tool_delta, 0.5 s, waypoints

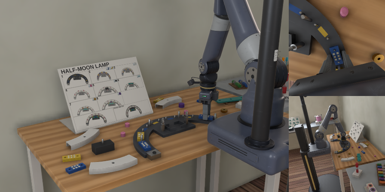R 264 584 1438, 0 100 0, 39 0 92, 35. Base. Camera 612, 0 32 95, 100 1 0

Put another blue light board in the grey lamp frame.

R506517462500500486509 B500500500
